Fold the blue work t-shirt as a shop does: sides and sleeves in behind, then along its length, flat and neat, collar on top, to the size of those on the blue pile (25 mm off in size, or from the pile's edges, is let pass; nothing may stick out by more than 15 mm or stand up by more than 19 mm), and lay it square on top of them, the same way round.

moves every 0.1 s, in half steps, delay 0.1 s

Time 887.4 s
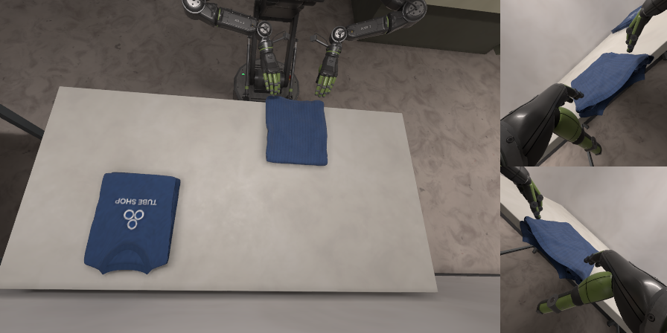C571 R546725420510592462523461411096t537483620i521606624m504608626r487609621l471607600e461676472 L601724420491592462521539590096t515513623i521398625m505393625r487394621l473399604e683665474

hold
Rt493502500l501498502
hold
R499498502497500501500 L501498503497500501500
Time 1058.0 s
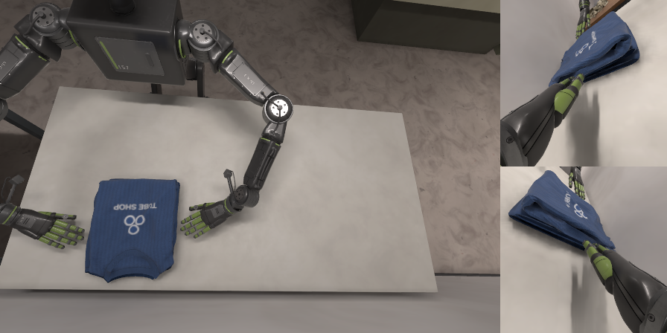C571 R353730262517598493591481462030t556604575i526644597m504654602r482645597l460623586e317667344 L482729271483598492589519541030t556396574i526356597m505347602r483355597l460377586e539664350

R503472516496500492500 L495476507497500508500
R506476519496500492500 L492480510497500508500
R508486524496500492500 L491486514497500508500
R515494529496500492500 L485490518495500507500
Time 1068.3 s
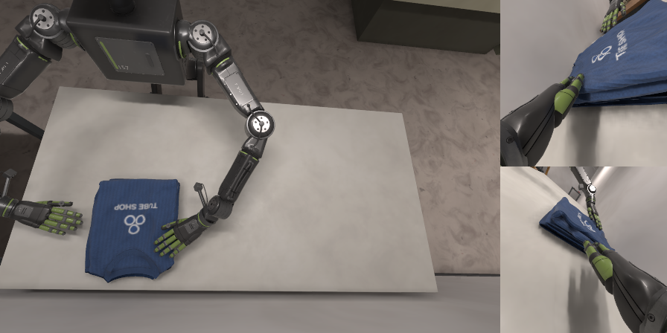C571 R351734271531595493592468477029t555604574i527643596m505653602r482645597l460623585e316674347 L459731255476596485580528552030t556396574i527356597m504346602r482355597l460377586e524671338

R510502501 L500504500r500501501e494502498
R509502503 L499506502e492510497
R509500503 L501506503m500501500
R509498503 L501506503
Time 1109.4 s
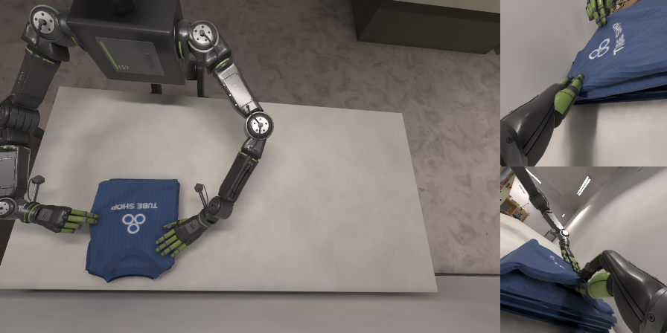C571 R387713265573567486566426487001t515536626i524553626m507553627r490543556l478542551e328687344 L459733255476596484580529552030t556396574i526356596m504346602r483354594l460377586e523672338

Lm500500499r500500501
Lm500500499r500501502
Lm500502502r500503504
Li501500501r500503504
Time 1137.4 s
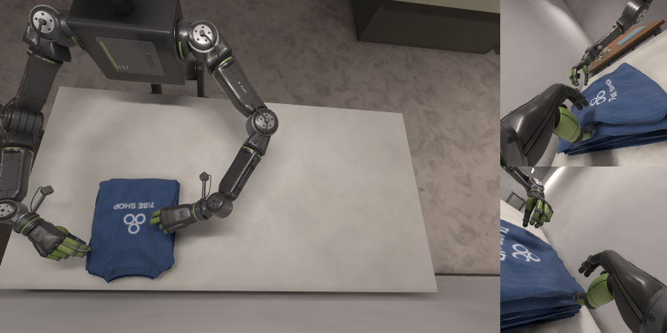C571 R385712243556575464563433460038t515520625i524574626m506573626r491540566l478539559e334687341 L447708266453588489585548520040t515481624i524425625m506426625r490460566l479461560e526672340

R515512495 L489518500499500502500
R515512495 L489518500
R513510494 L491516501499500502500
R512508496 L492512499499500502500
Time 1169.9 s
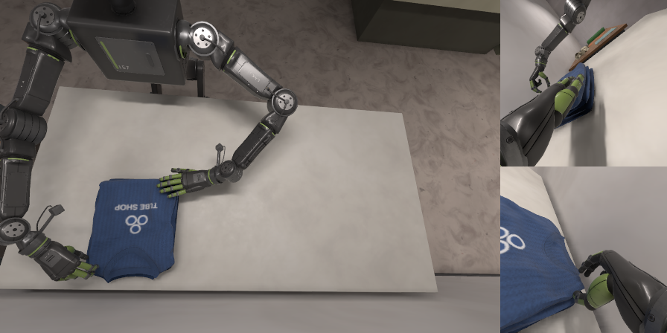C571 R389715231521596482573472438038t515521624i524574625m506574625r490540566l479539560e350669327 L458730302461592494590540515030t555397575i527357597m504347602r482355598l460378587e544673362

R501510504 L497518501
R501510504 L499518502499500502500l500498498
R499508504 L499516502l500499499
R499506504 L499514502l500499498
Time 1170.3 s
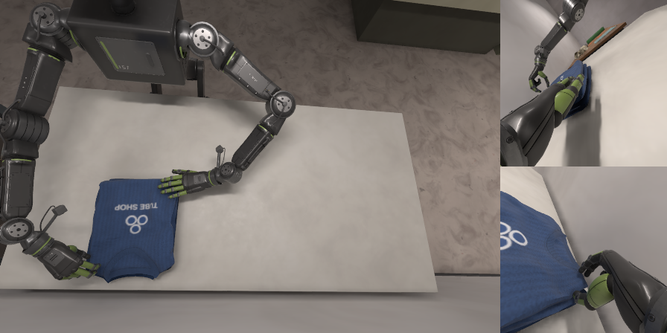C571 R389718231521596482573472437038t515521624i524574625m506574625r490540566l479539560e351670327 L458734302460591494590541515030t555397575i527356597m504347601r482355597l460377586e543676362

R499504504 L497510501l500499498
R499502504 Lm500500501
L499502502l500498498
hold
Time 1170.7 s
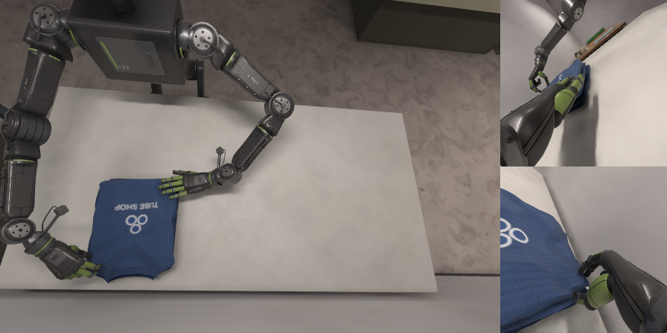C571 R389719231521596482573472437038t515521624i524574625m506574625r490540566l479539560e352671327 L458736302459591493590541515031t555397575i527356596m504346601r482355597l460378586e542677362

Li500502502l499499498
Ll499499498
Rt500503501i500497501m500496500 Lm500502502l499500500
Rt500504501i500496501m500495500 Li500502502r500501501l500501501
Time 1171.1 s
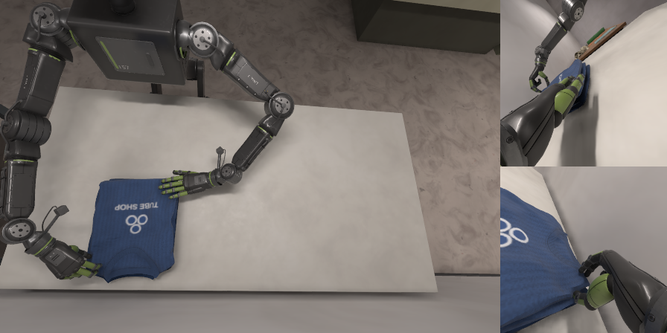C571 R389719231521596482573472437037t515521624i524574625m506573625r490540566l479539560e352671327 L458736302459591493590541515031t555397575i527356596m504346601r482355597l460376584e542677362

Rt500504500i500495500m500495500
Rt500505500i500493500m500495500 Li500502502
Rt500505500i500493500m500495500
Ri500493500m500495500
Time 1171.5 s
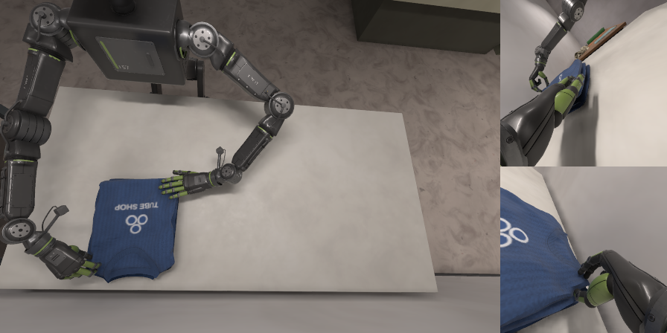C571 R389719231521596482573472437025t515526625i524566626m506567626r490540566l479539560e352671327 L458736302459591493590541515030t555397575i527357597m505347602r482355597l460377585e542677362

Rt500505500i500493500m500494500
Rt500505500i500493500m500494500
Rt500505500i500493500m500494500
Rt500505500i500492500m500494500
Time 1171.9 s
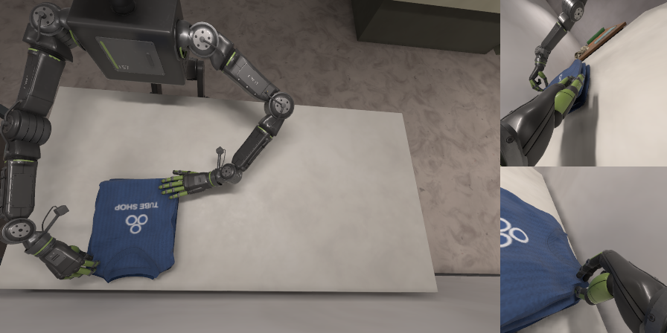C571 R389719231521596482573472437012t515532625i524558626m506560626r490540566l479539560e352671327 L458736302459591493590541515030t555397575i527357597m505347602r482355597l460377585e542677362

Rt500506500i500492499m500494500
Rt500506500i499492498m500494500 Lm499501501
Rt500506499m500494499
Rt500507499m500493499
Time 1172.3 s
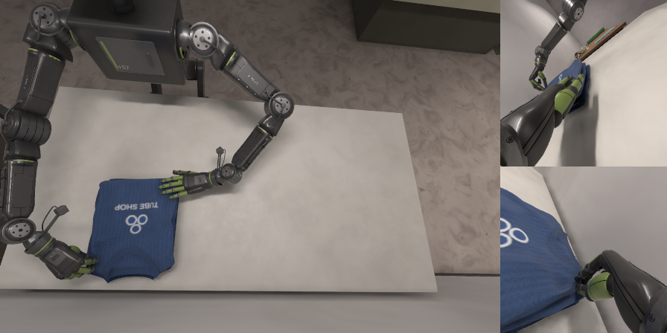C571 R389719231521596482573472437000t515536625i524550626m506553626r490540566l479539560e352671327 L458736302459591493590541515030t555397575i527357597m504347602r482355597l460377585e542677362

Rt500509499
Rt500508498m500497498
Rt501513496i498494498m499495497r500501498l500501498 Li499501502
Rt501517494i497492497m499492496r500500497l501500497
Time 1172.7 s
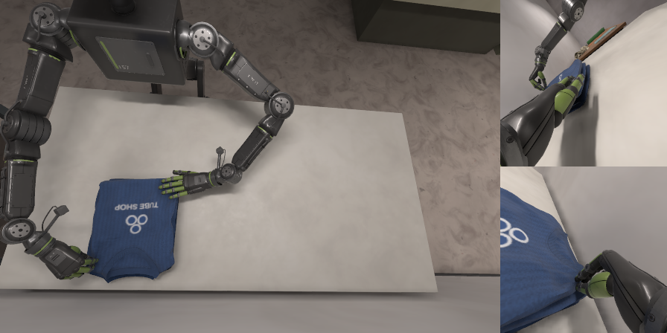C571 R389719231521596482573472437000t515538626i524550626m507551626r490540566l479539559e352671327 L458736302459591493590541515030t555397575i527357597m504347602r482355597l460377585e542677362

Rm499492496r500500497l501500497 Lm500501501
Rr500500497l501500497
Rr500500497
R501498504r500500497l500500498
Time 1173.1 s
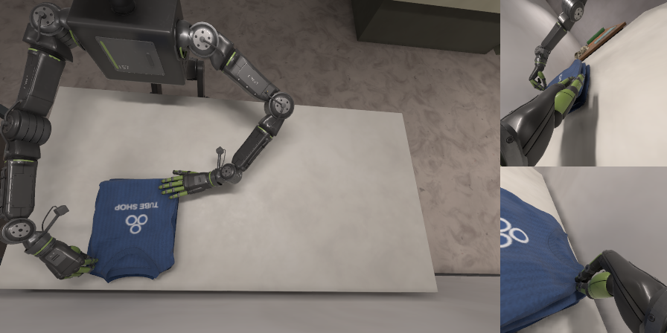C571 R389719231521596482573472437000t514538626i524549625m507551626r490540562l479539555e352671327 L458736302459591493590541515030t555397575i526356597m504347602r482355597l460377585e542677362

Rr500500497l500500498 Li500501502
Rl500500498
R499498502r500501497l500501498 Li500501501
Li500501501
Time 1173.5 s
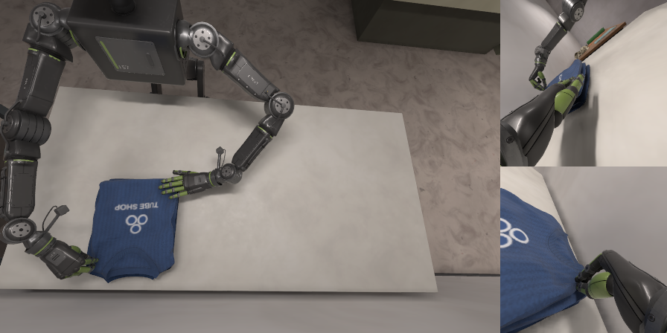C571 R390719231521596482573472437000t514538626i524549625m507551626r491540558l479540553e352671327 L458736302459591493590541514030t555397575i527357598m504347602r482355597l460377585e542677362

R501496503l500501499 Li500501501
Rr499501499l500501499 Li500501501
Li500501500
Rr499501499l500501499 Lr501501501
Rr500502499 Li500501499m500500501
Li500501499
Li500500498
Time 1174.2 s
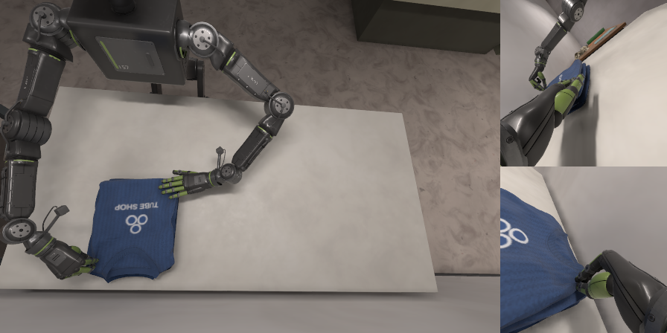C571 R390719231521596482573472437000t514538626i524549625m507551626r490543556l478542551e352671327 L458736302459591493590542514029t555397575i527359600m504346602r483356598l460377585e542677362

Li499500497m500500499r500500501
Li499499495m500499499
Li500496491m500499498
Li500497494r500499499
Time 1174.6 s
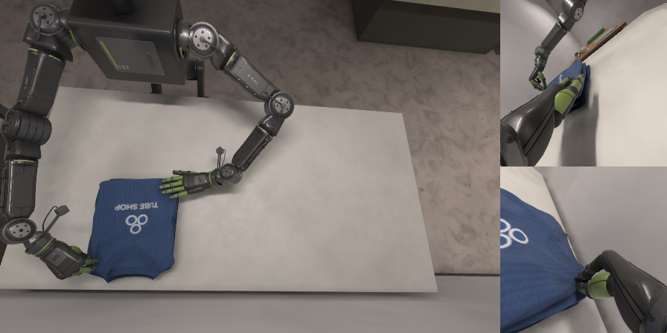C571 R390719231521596482573472437000t514538626i524549625m507551626r490543556l478542551e352671327 L458736302459591493590541515030t555397575i526358596m504346602r483355598l460377585e542677362

Li500498497m500499498r499499498
Li500501503
Li500502505r499499498
Lm501499497r499499498
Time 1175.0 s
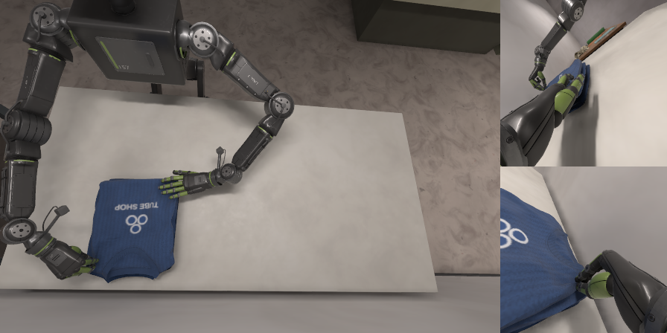C571 R390719231521596482573472437000t514538626i524549625m507551626r490543556l478542551e352671327 L458736302459591493590541515031t555397575i527355592m504346602r483355598l460377585e542677362

Li500502504m501499496
Lm501498495r499499497
Lm501498495
Lm500501500r500499496
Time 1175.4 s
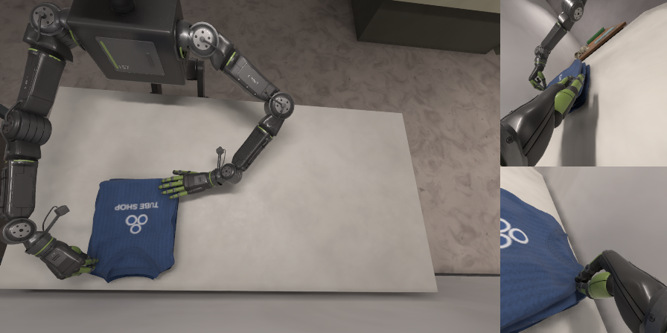C571 R390719231521596482573472437000t514538626i524549625m507551626r490543556l478542551e352671327 L458736302459591493590541515031t555397575i527356596m505345598r482356599l460377585e542677362

Lm500502504r500498496
Lr500498494
Li500501502m499503504r500499497
Lm499501502r500500501
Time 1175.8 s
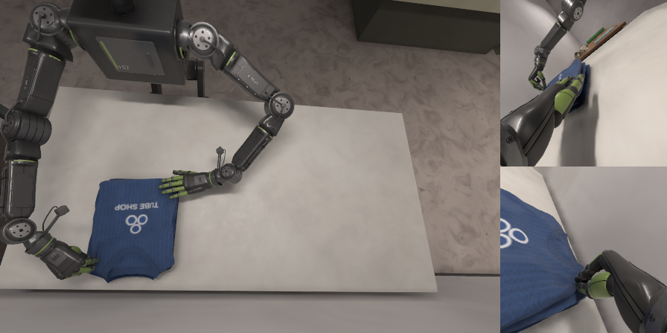C571 R390719231521596482573472437000t514538626i524549625m507551626r490543556l478542551e352671327 L458736302459591493590541515031t555397575i527356596m505346600r482353593l460377585e542677362

Lm499501502r500499501
Lr500500502
Lr500503504
R499496504 Li500501500r500503504
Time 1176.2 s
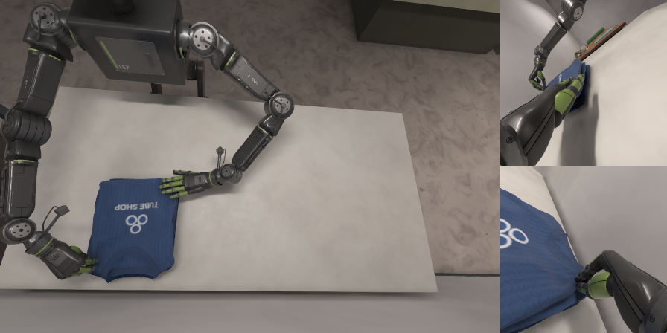C571 R390719231521596482573472437000t514538626i524549625m507551626r490543556l478542551e352671327 L458736302459591493590541515030t555397575i527356597m504346602r482353595l460377585e542677362

R497494503
R495492502499500497500
R493492502 Lm500502502
R493492502499500497500
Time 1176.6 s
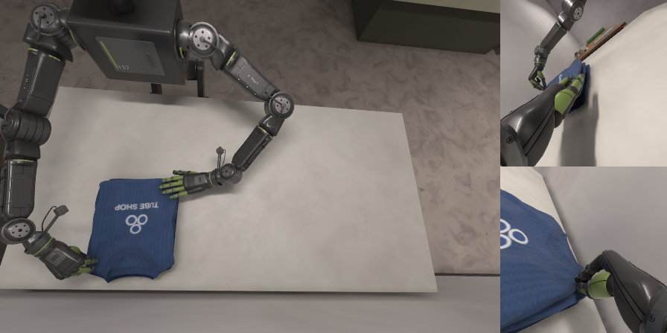C571 R389718231522596481573471438000t514538626i524549625m507551626r490543556l478542551e352671327 L458736302459591493590541515030t555397575i527357596m504346602r482355597l460377585e542677362

R493490502
R490492503497500497500
R489494502
R489496502497500497500 Lr501501501
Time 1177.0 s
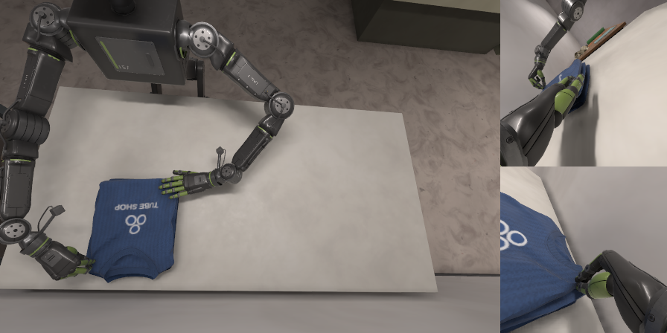C571 R388717231523595480572469438000t514538626i524549625m507551626r490543556l478542551e350671327 L458736302459591493590541515030t555397575i527357596m504347602r482355597l460377585e542677362

R491496501495500496500
R489498502496500494500
R489496502 Lr500501501
R489496502497500497500
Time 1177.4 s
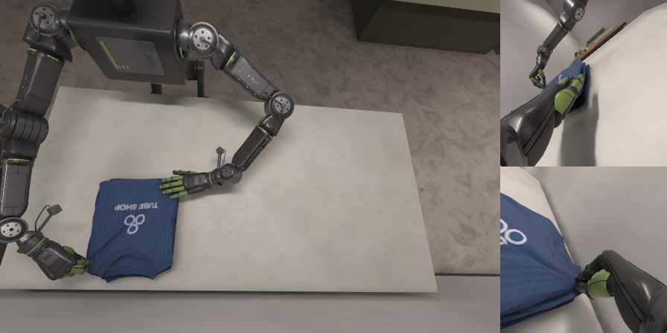C571 R386717231526594477571465439000t514538626i524549625m507551626r490543556l478542551e349672328 L458736302459591493590541515030t555397575i527357596m504347602r483355597l460377585e542677362

R491496501495500496500 Li499500501
R492498504 Lm499501501
hold
Lr500501502
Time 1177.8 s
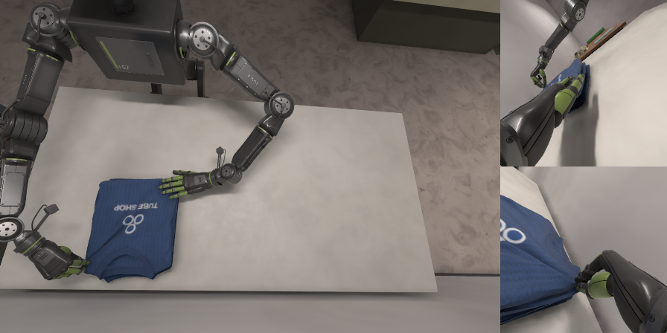C571 R384717230528593475571463440000t514538626i524549625m507551626r490543556l478542551e348673328 L458736302459591493590541515030t555397575i526356596m504347602r483355597l460377585e542677362

R499498502 Li500501501m500501501
hold
Li500501501r500501500
Lr500500499
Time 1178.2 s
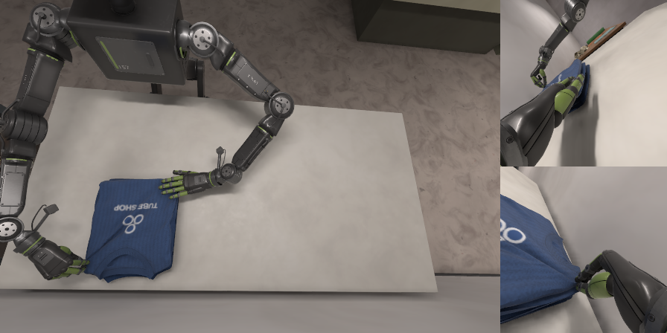C571 R384717230528593475571463440000t514538626i524549625m507551626r490543556l478542551e348673328 L458736302459591493590541515030t555397575i526356597m504346602r482355598l460377585e542677362

Lr500501500
Li500501501
hold
Lm500502502
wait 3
Li501501501r500501502
hold
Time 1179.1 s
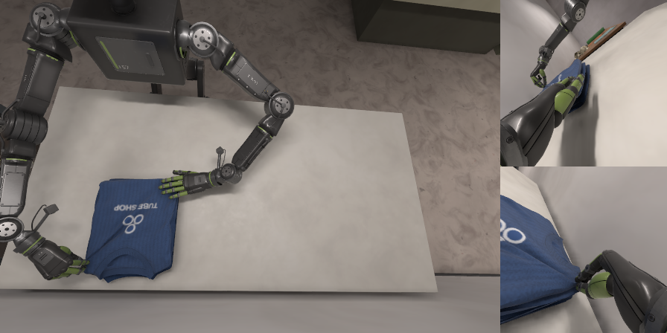C571 R384717230528593475571463440000t514538626i524549625m507551626r490543556l478542551e348673328 L458736302459591493590541515030t555397575i527357597m504347602r482355597l460377585e542677362

hold
Li500501501
Lm501501502
hold
Lr500501500
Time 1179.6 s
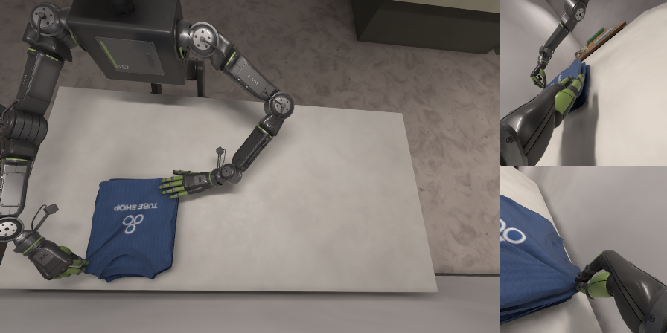C571 R384717230528593475571463440000t514538626i524549625m507551626r490543556l478542551e348673328 L458736302459591493590541515030t555397575i527357597m505347602r482355598l460377585e542677362

Lm500501501
hold
Lr499500501
Li499501501
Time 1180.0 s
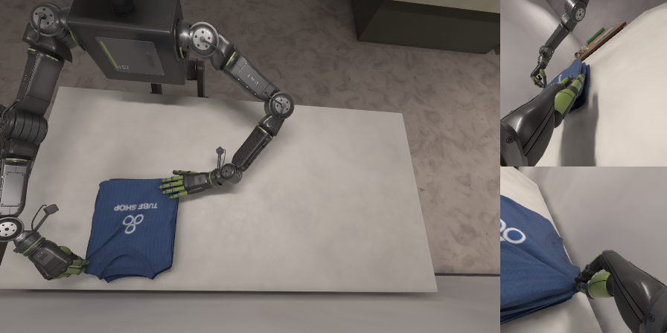C571 R384717230528593475571463440000t514538626i524549625m507551626r490543556l478542551e348673328 L458736302459591493590541515030t555397575i527357597m505347602r483356597l460377585e542677362

hold
Lr500501501
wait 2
Li500500501
hold
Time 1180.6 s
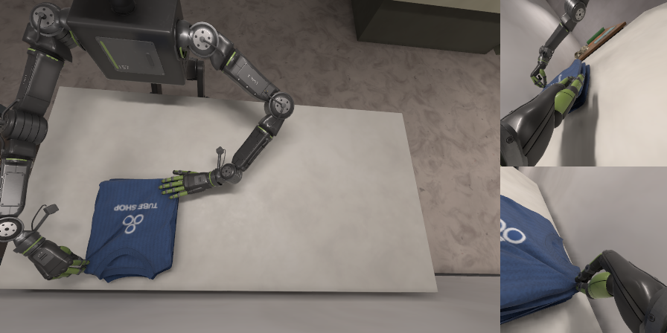C571 R384717230528593475571463440000t514538626i524549625m507551626r490543556l478542551e348673328 L458736302459591493590541515030t555397575i527357597m504347602r482355598l460377585e542677362

hold
Li500500499
hold
Li500499498
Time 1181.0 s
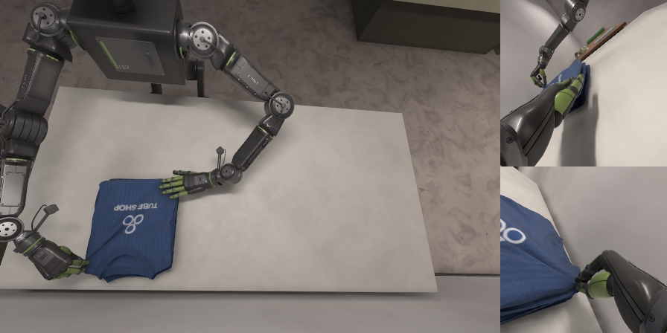C571 R384717230528593475571463440000t514538626i524549625m507551626r490543556l478542551e348673328 L458736302459591493590541515030t555397575i527357597m504346602r482355598l460377585e542677362

Li500499498
Li500499498
Li500499497
Li500499497
Li500499496r501501500
Li500498495
Li500497493
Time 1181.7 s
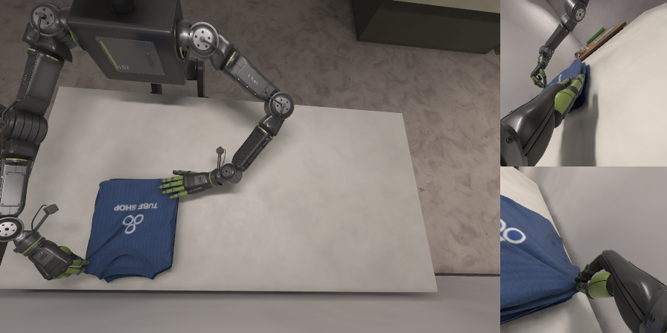C571 R384717230528593475571463440000t514538626i524549625m507551626r490543556l478542551e348673328 L458736302459591493590541515030t555397575i527356595m504347602r483355597l460377585e542677362

Li500499496m500502501r500500501
Li500501502
Li500502504
Li500502504
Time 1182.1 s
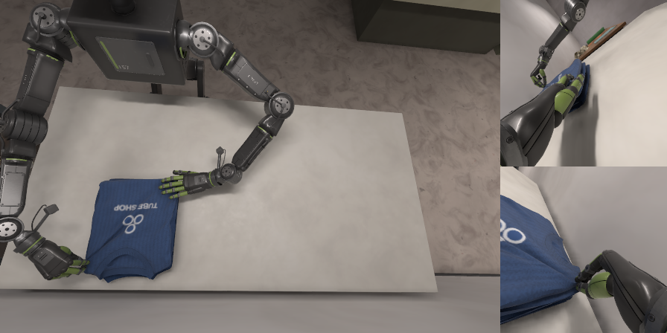C571 R384717230528593475571463440000t514538626i524549625m507551626r490543556l478542551e348673328 L458736302459591493590541515030t555397575i527355594m504347601r483355597l460377585e542677362

Li500502504m500501502
hold
Li500501502
Lr499501501
